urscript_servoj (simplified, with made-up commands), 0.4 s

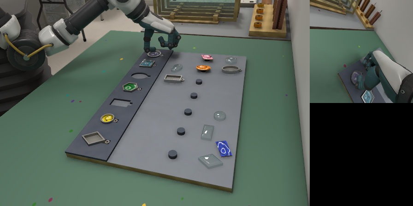R joints 20 0 102 -5 -82 7, 530 -247 23, 0 -1 -100, 99 -15 0, 23, tips 16 20 106, 17 74 108, 7 43 74, -10 40 66, -21 39 59. Torso joints 312. Base. Camera 272 -967 380, 23 78 -59, 94 -34 -8
servoj([0.3501, 0.0062, 1.7843, -0.0883, -1.4341, 0.1290])
rq_move(193)
set_thumb([0.016, 0.020, 0.106])
set_index([0.017, 0.074, 0.108])
set_middle([0.007, 0.043, 0.074])
set_ring([-0.010, 0.040, 0.066])
set_little([-0.021, 0.039, 0.059])
set_torso([0.312])
set_base([0.000, 0.000, 0.0000])

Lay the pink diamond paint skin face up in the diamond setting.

servoj([0.3483, 0.0059, 1.8082, -0.0864, -1.4523, 0.1254])
rq_move(186)
set_thumb([0.017, 0.017, 0.108])
set_index([0.016, 0.073, 0.108])
set_base([0.000, 0.000, -0.0001])
